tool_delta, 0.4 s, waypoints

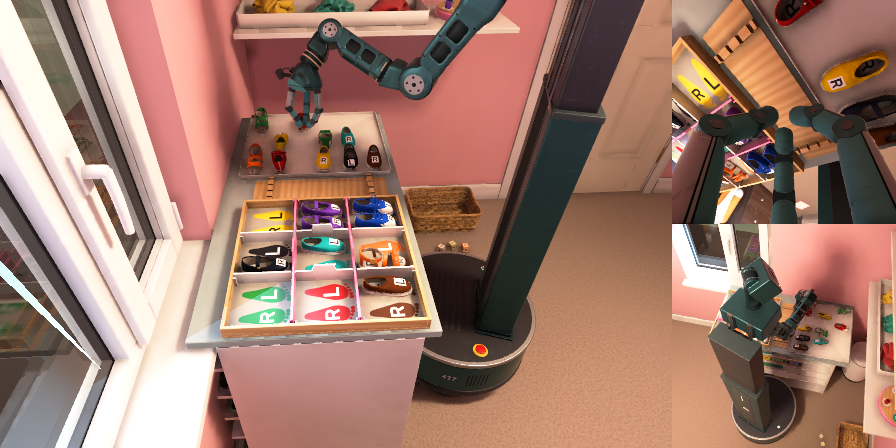R -92 570 1122, -6 98 -20, 89 14 44, 13, tips 0 -15 152, 13 7 153, -13 7 152. Base. Camera 758, 0 65 76, 100 1 0

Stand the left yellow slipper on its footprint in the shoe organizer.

R640501450515491551501t500500500i500500500m500501500 B500500500
